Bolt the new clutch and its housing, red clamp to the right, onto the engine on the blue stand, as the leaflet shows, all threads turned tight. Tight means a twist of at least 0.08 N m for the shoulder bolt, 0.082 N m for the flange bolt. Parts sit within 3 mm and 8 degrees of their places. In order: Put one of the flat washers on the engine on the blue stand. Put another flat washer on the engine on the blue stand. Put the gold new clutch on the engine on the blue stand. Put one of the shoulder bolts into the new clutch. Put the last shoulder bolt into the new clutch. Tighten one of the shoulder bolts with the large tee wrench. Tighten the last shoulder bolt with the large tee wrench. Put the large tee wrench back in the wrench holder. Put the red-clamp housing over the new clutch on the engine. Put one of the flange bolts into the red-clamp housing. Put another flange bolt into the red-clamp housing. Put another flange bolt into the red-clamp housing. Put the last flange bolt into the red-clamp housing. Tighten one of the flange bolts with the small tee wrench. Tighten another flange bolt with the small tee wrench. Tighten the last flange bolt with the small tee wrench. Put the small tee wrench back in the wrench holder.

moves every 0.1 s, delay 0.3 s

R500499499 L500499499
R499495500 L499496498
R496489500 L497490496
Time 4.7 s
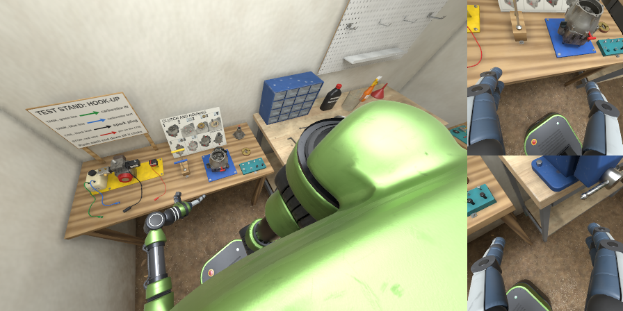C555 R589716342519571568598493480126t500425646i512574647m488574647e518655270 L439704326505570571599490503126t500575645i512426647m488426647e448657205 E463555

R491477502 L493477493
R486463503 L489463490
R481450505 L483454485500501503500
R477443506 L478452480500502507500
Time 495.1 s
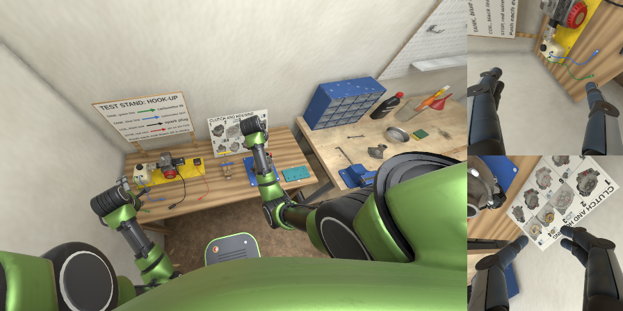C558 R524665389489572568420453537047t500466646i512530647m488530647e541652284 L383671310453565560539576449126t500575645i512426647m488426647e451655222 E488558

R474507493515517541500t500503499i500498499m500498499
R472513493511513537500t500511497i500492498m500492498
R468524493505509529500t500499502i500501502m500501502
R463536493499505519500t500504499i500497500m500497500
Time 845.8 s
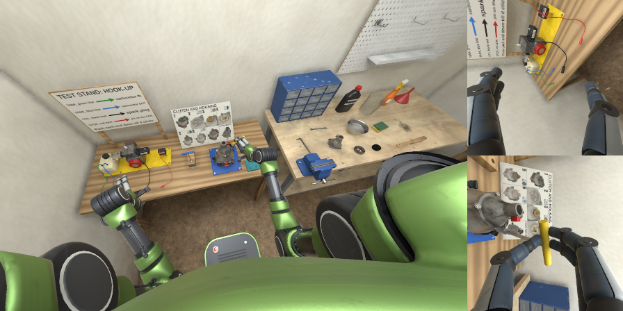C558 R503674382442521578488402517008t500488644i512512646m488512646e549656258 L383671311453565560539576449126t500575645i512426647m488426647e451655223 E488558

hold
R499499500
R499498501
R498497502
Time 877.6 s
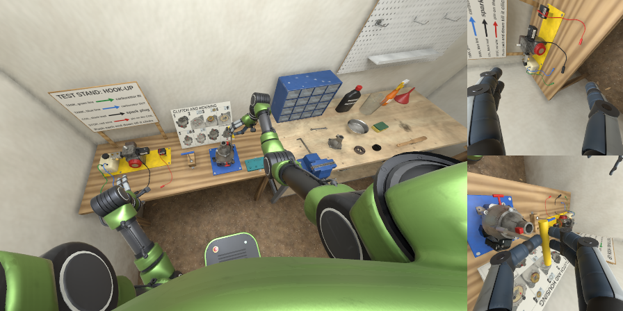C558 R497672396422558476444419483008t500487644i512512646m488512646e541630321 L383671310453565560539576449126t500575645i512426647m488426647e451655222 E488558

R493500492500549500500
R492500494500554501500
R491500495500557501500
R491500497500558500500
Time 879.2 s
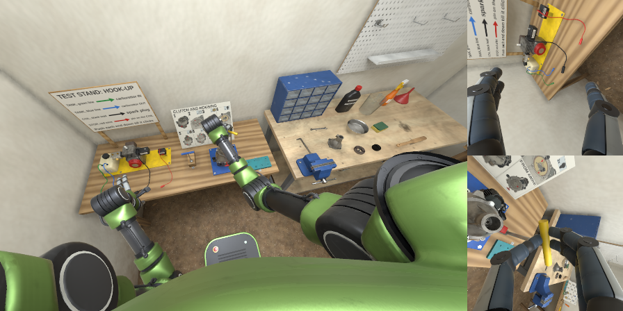C558 R490672400543558569531419550008t500488644i512512646m488513646e522642299 L383671311453565560539576449126t500575645i512426647m488426647e451655223 E488558

R503499503500531501500
R503499501500520501500
hold
hold
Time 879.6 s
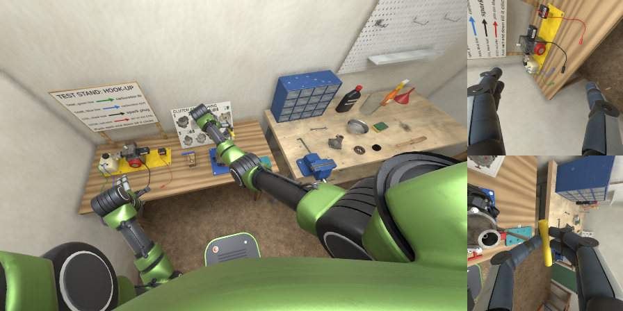C558 R491672402573558535552419525008t500488644i512512646m488512646e510626314 L383671310453565560539576449126t500575645i512426647m488426647e451655222 E488558

hold
hold
hold
hold
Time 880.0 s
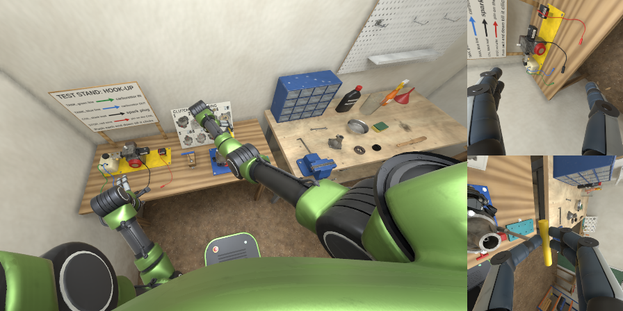C558 R491672402577559526556419519008t500488644i512512646m488512646e507619319 L383671310453565560539576449126t500575645i512426647m488426647e451655222 E488558

Rt500518491i500484492m500483492
Rt500506498i500494498m500494498
Rt500499500i500501500m500501500
Rt500498500i500502500m500502500
Rt500497500i500503500m500503500
Rt500496500i500504500m500504500
Rt500494500i500506500m500506500
hold
Rt500496501
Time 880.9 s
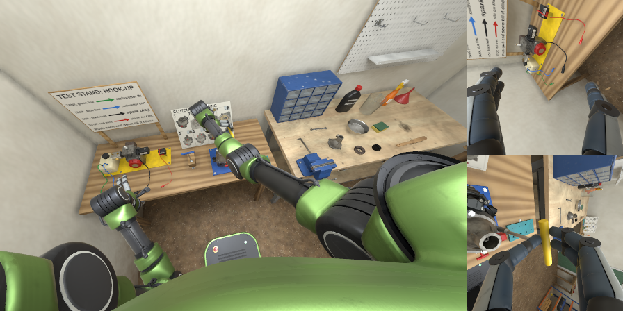C558 R491672402577559526556419519013t500485645i512515646m488515646e507619319 L383671310453565560539576449126t500575645i512426647m488426647e451655222 E488558

hold
R501498498
R498496498
R495494497
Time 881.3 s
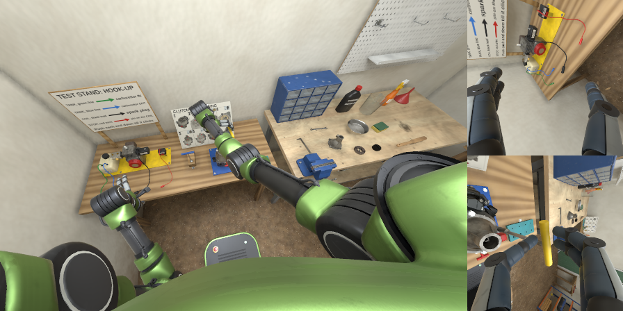C558 R491672402577559526556419519024t500479645i512520646m488521647e507619319 L383671310453565560539576449126t500575645i512426647m488426647e451655222 E488558

R493490496
R492485495500499501500
R494477495500497501500
R497471496500494500500
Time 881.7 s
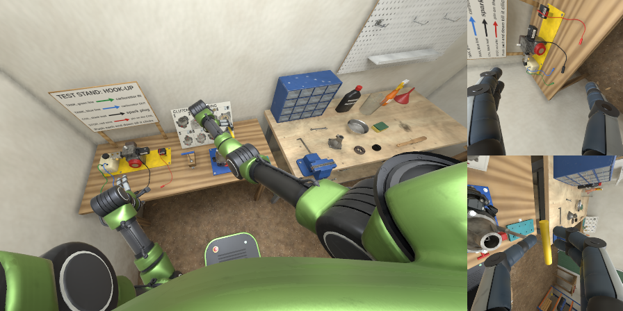C558 R491671402577559526556419519026t500478646i512521646m488521647e507618319 L383671310453565560539576449126t500575645i512426647m488426647e451655222 E488558

R500471495500487500500
R502475493500478499500
R504485489500465499500
R506492486501454499500
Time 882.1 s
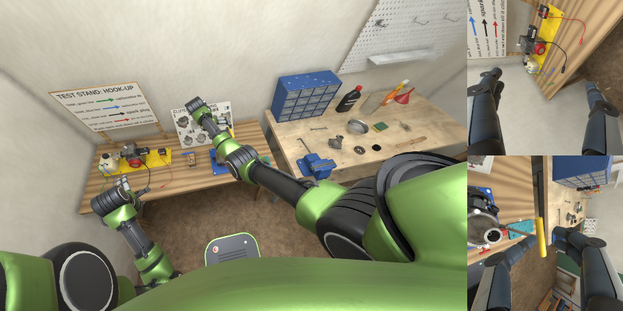C558 R488664400575559529555419521026t500478646i512521646m488521647e507621317 L383671310453565560539576449126t500575645i512426647m488426647e451655222 E488558

R508498484500444499500
R510499484500438499500
R514500486500435499500
R516500488501434500500
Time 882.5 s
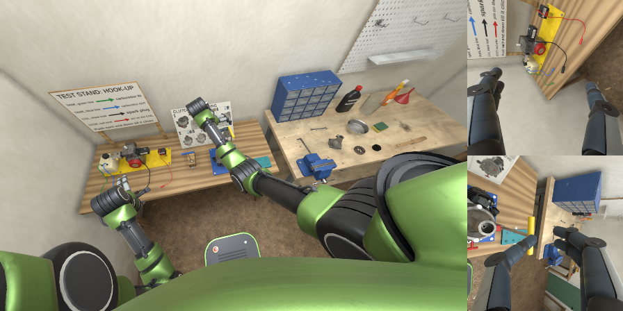C558 R488659398556559558542419542026t500478646i512521646m488521647e516636304 L383671310453565560539576449126t500575645i512426647m488426647e452655222 E488558

R517500491501434500500
R517499494501434500500
R518499497501434499500
R518499500501433499500
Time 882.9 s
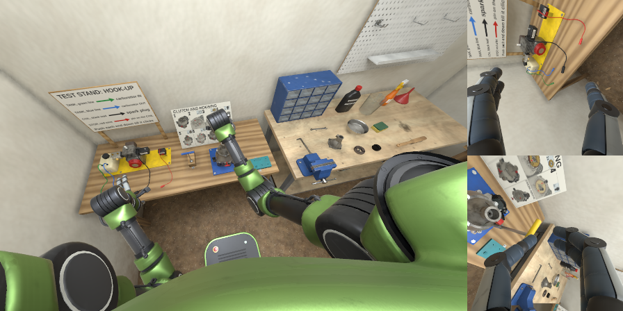C558 R491659395501559581502419559026t500478646i512521646m488521647e532648291 L383671311453565560539576449126t500575645i512426647m488426647e451655223 E488558

R517499504500433500500
R516499507500433500500
R515499510500433500500
R513500511500436500500
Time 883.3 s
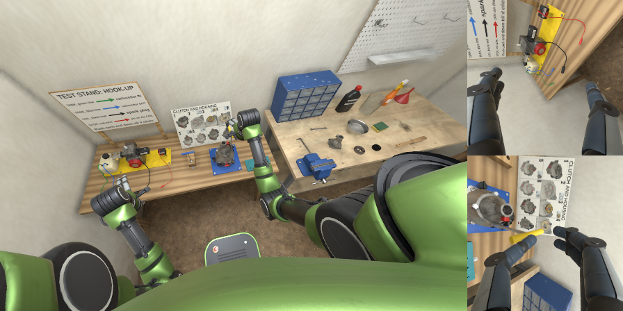C558 R495659394451559564464419546026t500478646i512521646m488521647e539649292 L383671311453565560539576449126t500575645i512426647m488426647e451655223 E488558

R510503510500445500500
R506507507501457500500
R503514504501471500500
R501519501501483499500
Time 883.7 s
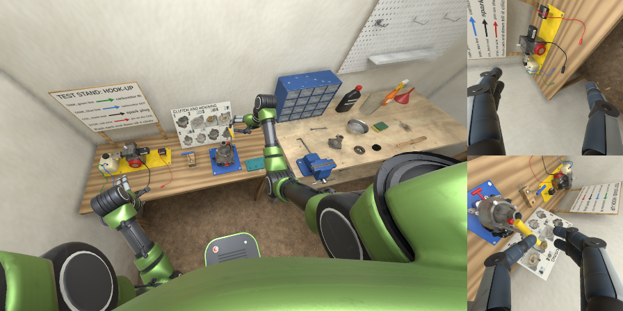C558 R499659396419559504441419503026t500478646i512521646m488521647e543636315 L383671310453565560539576449126t500575645i512426647m488426647e451655222 E488558

R500521499500491499500
R498521499501495499500
R495518498
R492515497
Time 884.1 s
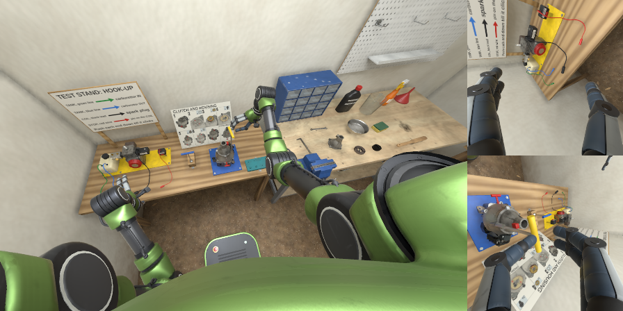C558 R500663397422558477444419484026t500478646i512521646m488521647e543630322 L383671310453565560539576449126t500575645i512426647m488426647e451655222 E488558

R491510496500500500500
R492507496
hold
hold
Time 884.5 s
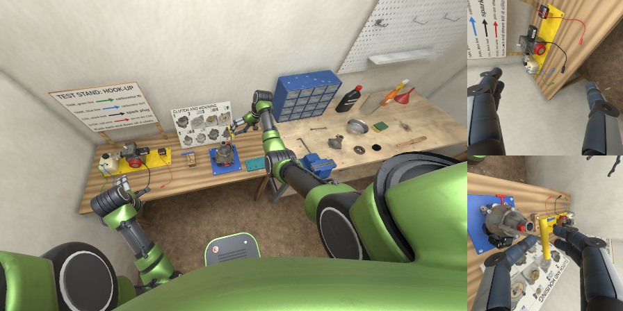C558 R499670397423559474444419481026t500478646i512521646m488521647e542629322 L383671310453565560539576449126t500575645i512426647m488426647e451655222 E488558

hold
hold
Rt500505500i500496500m500495500
hold
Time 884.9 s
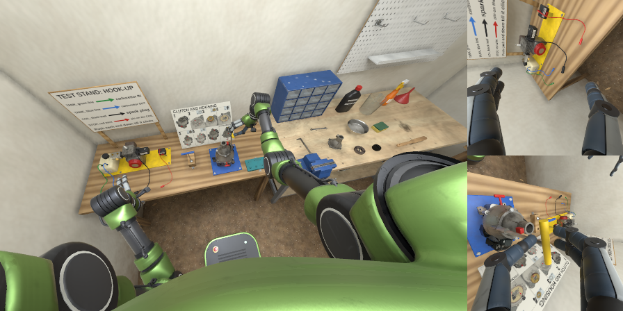C558 R497672397423559474444419481026t500478646i512521646m488521647e541630322 L383671310453565560539576449126t500575645i512426647m488426647e451655222 E488558

Rt500505500i500496500m500495500
Rt500505500i500495500m500495500
Rt500505500m500495500
Rt500505500i500495500m500495500
Rt500501500i500495500m500499500
